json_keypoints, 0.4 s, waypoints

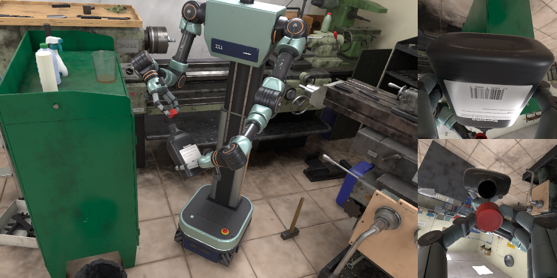R 504 -90 1192, 27 75 -61, -96 14 -24, 30, tips 0 -23 145, 12 24 146, -12 24 146. L 562 45 1036, -21 -79 -58, 95 -30 6, 109, tips 0 64 146, 12 -61 147, -12 -62 147. Camera 1430 471 1776, -78 -32 -54, -44 89 10
{"right": {"points": [471.9, -180.3, 1264.2, 527.6, -93.8, 1197.6, 480.0, -86.7, 1185.5], "thumb": [0.0, -22.8, 144.5], "index": [11.5, 23.8, 146.0], "middle": [-11.5, 24.2, 146.3]}, "left": {"points": [588.1, 139.3, 1105.2, 623.6, 25.2, 1039.9, 501.0, 64.0, 1032.5], "thumb": [0.0, 64.0, 145.5], "index": [11.5, -61.4, 146.9], "middle": [-11.5, -62.2, 146.9]}}

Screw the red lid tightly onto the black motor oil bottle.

{"right": {"points": [477.0, -191.2, 1235.9, 525.9, -103.2, 1168.3, 492.5, -98.2, 1159.7], "thumb": [0.0, 4.3, 132.0], "index": [11.5, 1.0, 137.2], "middle": [-11.5, 1.1, 137.9]}, "left": {"points": [588.0, 139.2, 1105.6, 616.6, 27.3, 1039.9, 507.8, 61.6, 1033.3], "thumb": [0.0, 30.1, 146.5], "index": [11.5, -33.4, 147.9], "middle": [-11.5, -33.6, 147.9]}}
